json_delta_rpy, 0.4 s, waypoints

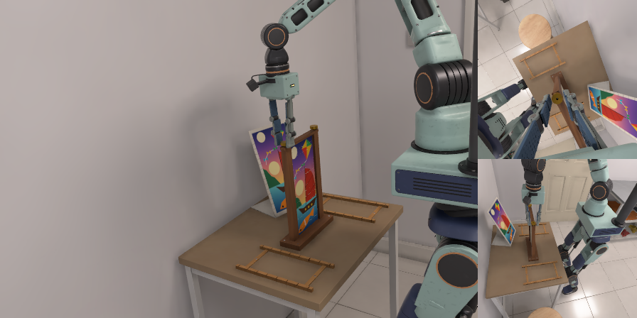R 428 93 339, 0 0 -100, 99 -17 0, 31. Base. Camera -257 1105 703, 61 -72 -32, -78 -61 -12

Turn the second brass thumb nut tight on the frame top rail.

{"arm": {"position": {"x": 0.0, "y": 0.6, "z": -0.8}, "rotation": {"roll": 0.2, "pitch": -0.1, "yaw": 0.8}, "grip": 0.00}}
